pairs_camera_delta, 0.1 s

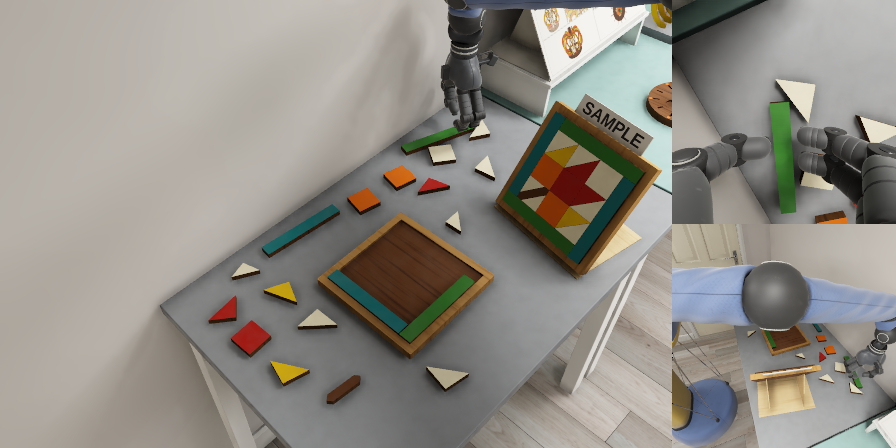R 292 -251 1548, 7 70 71, 28 67 -69, 27, tips 0 -25 158, 15 23 160, -15 27 160. Base. Camera 1045, -6 -67 -74

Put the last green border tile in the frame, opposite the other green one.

position x=-4 y=+8 z=+2 rotation rx=-0.5 ry=-4.6 rz=-5.1 grip=+1 thumb thumb_x=+0 thumb_y=+0 thumb_z=+0 index index_x=+0 index_y=+2 index_z=+0 middle middle_x=+0 middle_y=-2 middle_z=+0 | base forward=+0 left=+0 turn_left=+0.0
